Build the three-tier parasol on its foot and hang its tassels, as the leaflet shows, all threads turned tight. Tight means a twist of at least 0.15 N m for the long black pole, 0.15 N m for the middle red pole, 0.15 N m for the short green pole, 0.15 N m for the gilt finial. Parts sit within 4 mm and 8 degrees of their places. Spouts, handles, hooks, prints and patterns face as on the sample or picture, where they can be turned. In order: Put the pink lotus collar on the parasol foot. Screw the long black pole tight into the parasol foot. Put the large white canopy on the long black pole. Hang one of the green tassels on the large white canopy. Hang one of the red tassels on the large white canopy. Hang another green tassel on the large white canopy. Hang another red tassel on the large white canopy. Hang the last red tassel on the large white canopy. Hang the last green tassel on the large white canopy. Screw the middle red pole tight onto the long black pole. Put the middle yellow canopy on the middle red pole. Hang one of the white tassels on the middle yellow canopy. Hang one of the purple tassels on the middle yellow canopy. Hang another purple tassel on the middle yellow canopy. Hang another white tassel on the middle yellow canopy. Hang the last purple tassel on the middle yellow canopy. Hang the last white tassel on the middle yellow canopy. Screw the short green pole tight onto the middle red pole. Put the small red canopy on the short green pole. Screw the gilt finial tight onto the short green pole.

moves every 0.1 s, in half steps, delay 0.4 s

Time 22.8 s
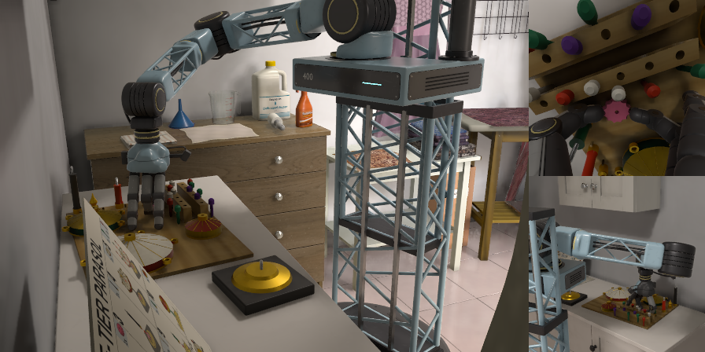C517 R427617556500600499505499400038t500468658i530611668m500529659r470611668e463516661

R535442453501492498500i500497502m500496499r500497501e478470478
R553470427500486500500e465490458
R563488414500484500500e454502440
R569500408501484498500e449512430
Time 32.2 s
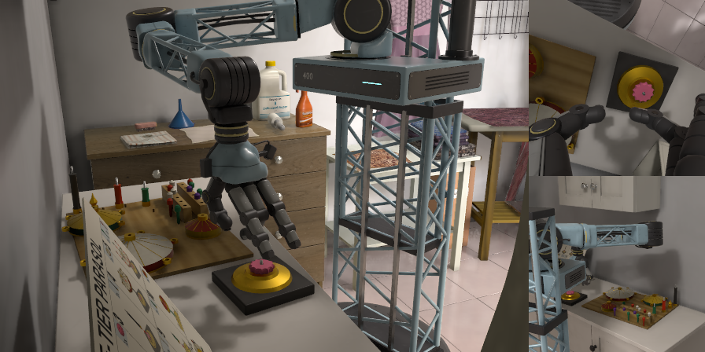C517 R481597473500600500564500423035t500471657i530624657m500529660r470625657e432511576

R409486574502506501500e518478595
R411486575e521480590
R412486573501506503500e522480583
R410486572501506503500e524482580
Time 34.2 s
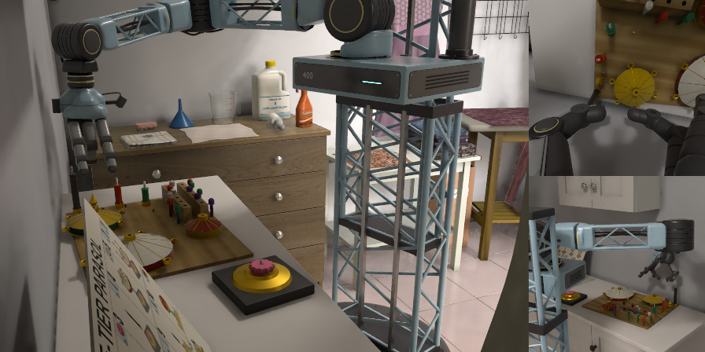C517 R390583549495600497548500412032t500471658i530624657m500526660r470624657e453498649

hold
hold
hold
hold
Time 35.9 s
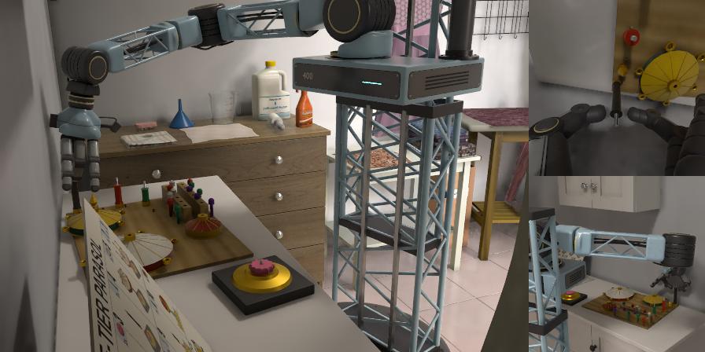C517 R379596557480597490546500411032t500471658i530624657m500526660r470624657e459509656

Rt500504500m500495500
Rm500495500
Rt500504500m500495500
Rt500504500m500495500
Rm500495500
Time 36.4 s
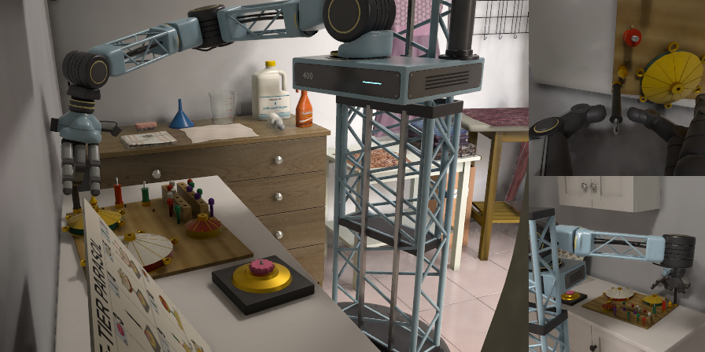C517 R379598557480597490546500411031t500472658i530624657m500525660r470624657e459509656

Rt500504499m500495500
Rt500504499m500495500
Rt500504499m500495500
Rt500500499m500498499
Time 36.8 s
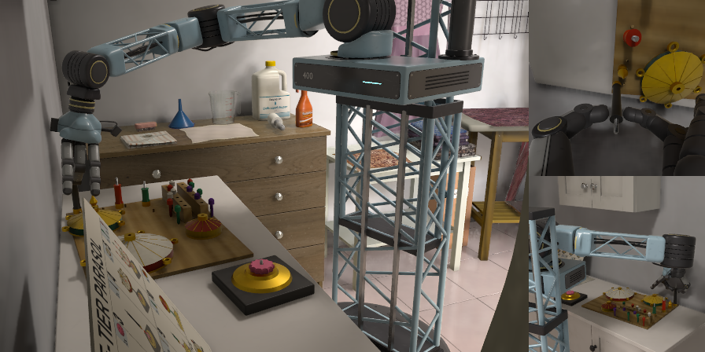C517 R379598557480597490546500411020t500476659i530624657m500519660r470624657e459509656

Rt500501498i500496504m500496497r500496503
Rt500503497i500493506m500493495r500493506
Rt500504498i500493506r500492506
Rt500505498i500492506m500493497r500492506
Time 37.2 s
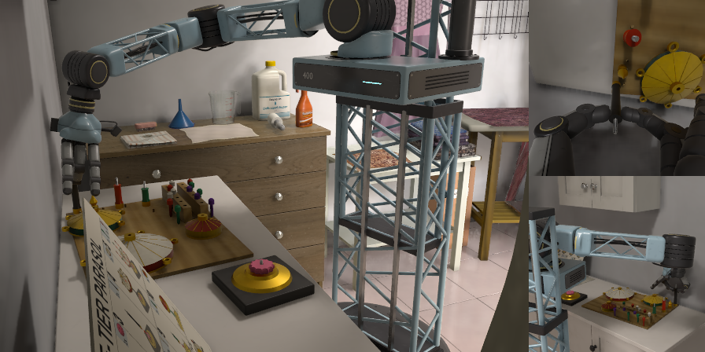C517 R379598557480597490546500411013t500479658i530624657m500515661r470624657e459509656

Ri500492506r500492506
Ri500492506r500492505
Ri500492505r500492505
Ri500492505r500492505
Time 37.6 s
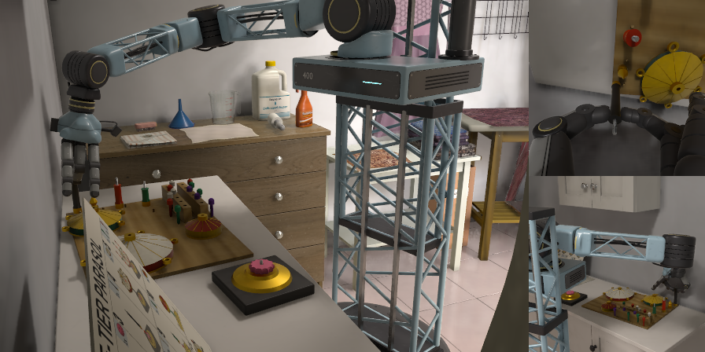C517 R379598557480597490546500411012t500479657i530618663m500514659r470617663e459509656

R500492500i500494504r500492505
R500478500i500494503r500492505
R500458500i500496502r500493504e501478503
R500440500e501470503
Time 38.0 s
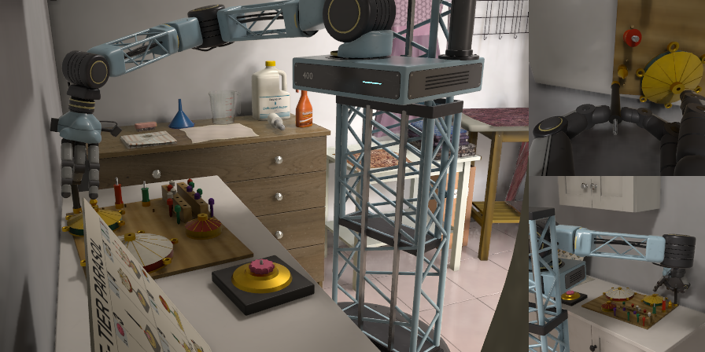C517 R379598557480597490546500411012t500479657i530608670m500514660r470607670e459509656

R500426500i500497501e501462505
R500418500
R501422498i500496501r500499500e502456501
R501438498i500496502e502472501
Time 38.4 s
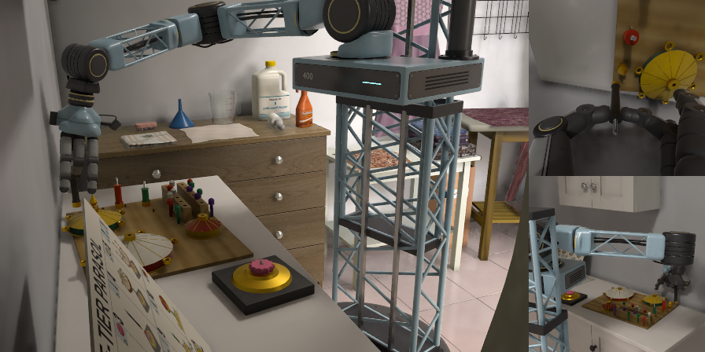C517 R379591557480597490546500411012t500479657i530601674m500514660r470598675e459505657

R500460500
Rr500499500
hold
hold
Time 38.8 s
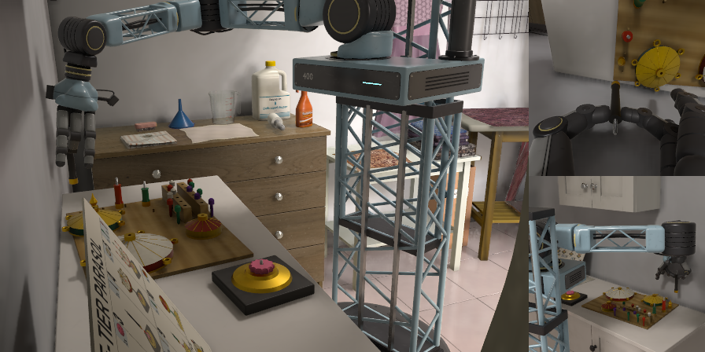C517 R379577557480597490546500411012t500479657i530597675m500514660r470596676e459498657

E504500
E518501
E539503
E565505
E591507
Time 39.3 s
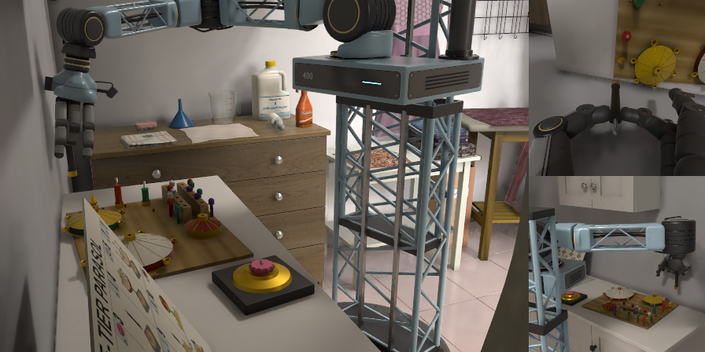C517 R379574557480597490546500411012t500479657i530595677m500514660r470595676e460496658

E616509
E638511
E656512
E671513
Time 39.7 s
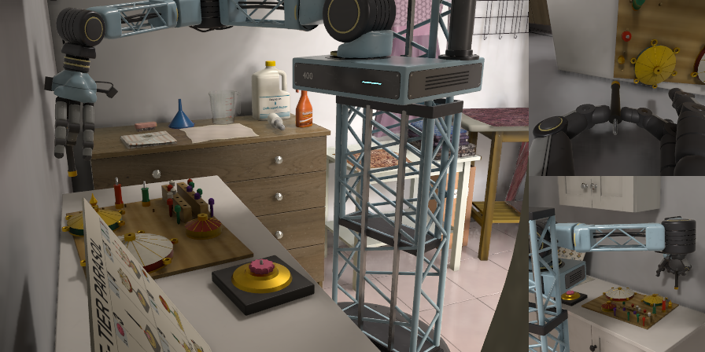C517 R379574557480597490546500411012t500479657i530594677m500514660r470595676e460496658

E682514
E688515
E690515
E687514
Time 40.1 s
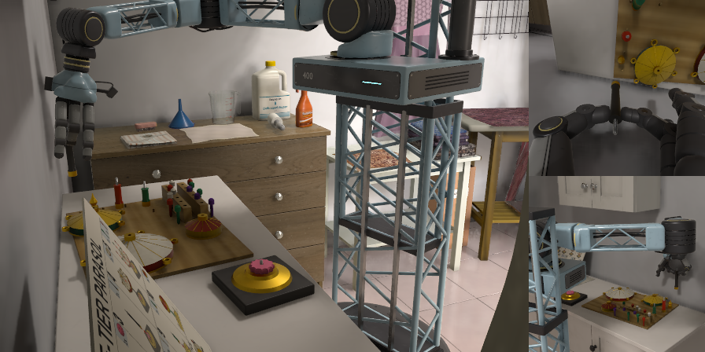C517 R379574557480597490546500411012t500479657i530594677m500514660r470595676e460496658

E679513
E667512
E651512
E632510
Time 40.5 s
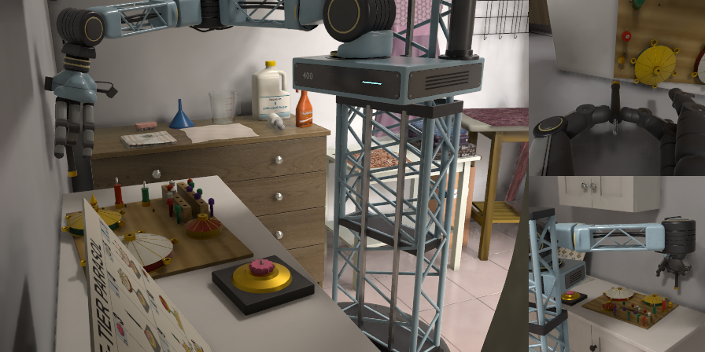C517 R379574557480597490546500411012t500479657i530594677m500514660r470595676e460496658

E609509
E584506
E556504
hold
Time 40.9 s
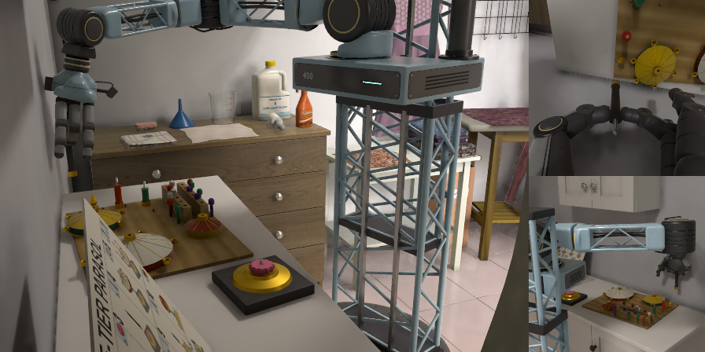C517 R379574557480597490546500411012t500479657i530594677m500514660r470595676e460496658

hold
hold
hold
hold
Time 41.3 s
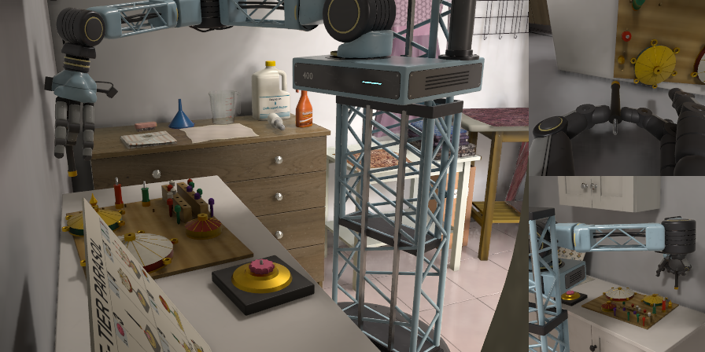C517 R379574557480597490546500411012t500479657i530594677m500514660r470595676e460496658

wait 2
Rt500504499m500492496 B497500500
B486500500
B471500500
B455500499
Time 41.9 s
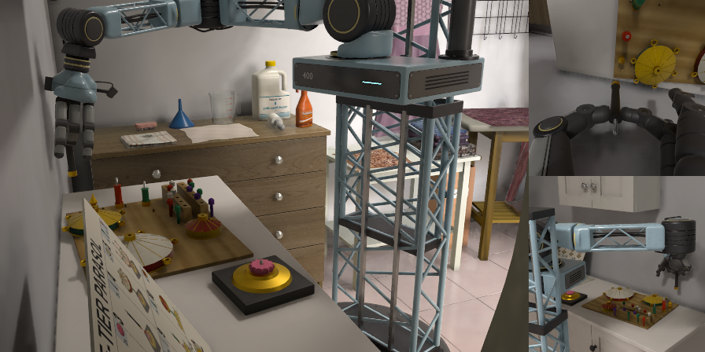C517 R379574557480597490546500411012t500479657i530594677m500514660r470595676e460496658

B445500499
B441500499
B443500500
B450500499
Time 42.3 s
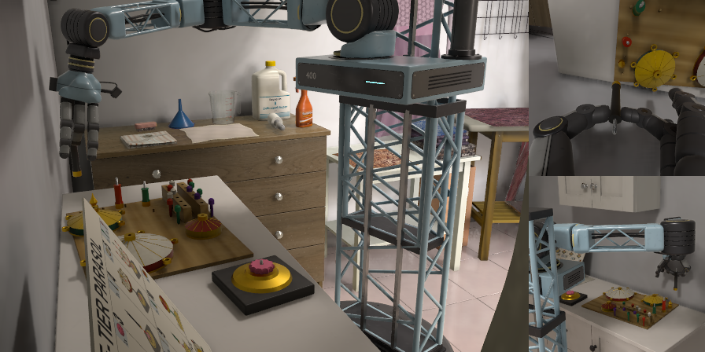C517 R383574560480598490546500411012t500479658i530594677m500514659r470595676e464496661

B463500500
B480500500
hold
hold
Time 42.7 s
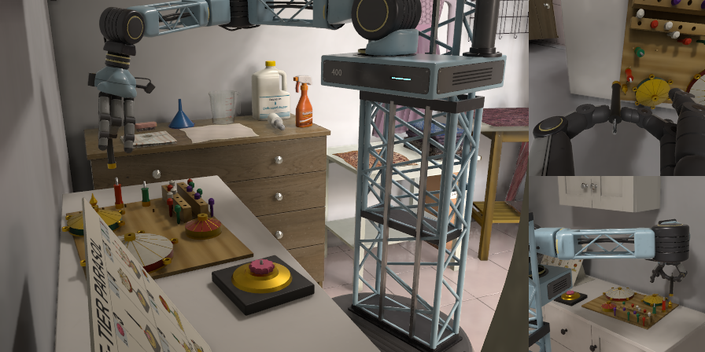C517 R401574574480597490546500411012t500479658i530594677m500514659r470595676e482496675

hold
hold
E499500
E489499
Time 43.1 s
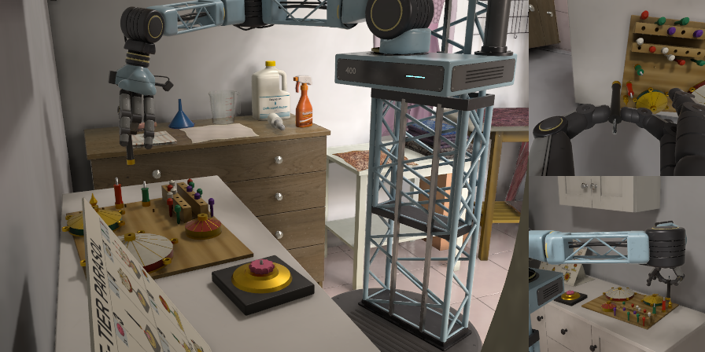C517 R409574581480597490546500411012t500479658i530594677m500514659r470595676e490496681

E471498
E446496
E419494
E394491
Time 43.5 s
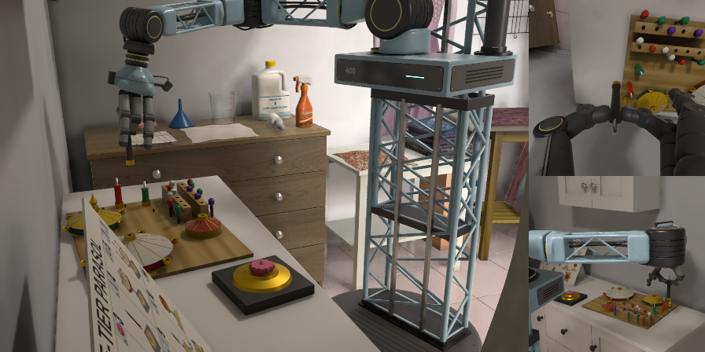C517 R409574581480597490546500411012t500479658i530594677m500514659r470595676e490496681

E371490
E351488
E334487
E322485
